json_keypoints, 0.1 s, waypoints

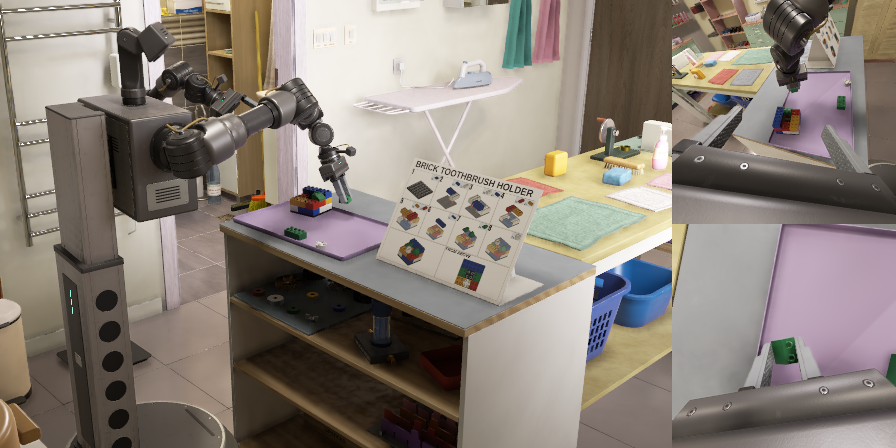R 659 -132 83, 21 -32 -92, -85 -53 0, 30. L 506 166 291, 49 -75 -44, -85 -31 -42, 110. Base. Camera -842 -2090 870, 56 75 -33, 80 -60 0
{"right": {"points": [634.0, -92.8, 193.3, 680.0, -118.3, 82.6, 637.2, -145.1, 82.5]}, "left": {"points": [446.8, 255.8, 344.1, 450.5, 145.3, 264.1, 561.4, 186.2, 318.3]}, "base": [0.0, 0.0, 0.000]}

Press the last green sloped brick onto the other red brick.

{"right": {"points": [622.9, -75.8, 205.1, 661.0, -103.0, 94.1, 645.8, -116.7, 94.1]}, "left": {"points": [448.4, 257.3, 344.0, 450.6, 146.7, 264.0, 561.9, 186.0, 318.3]}, "base": [-0.1, 0.0, 0.000]}
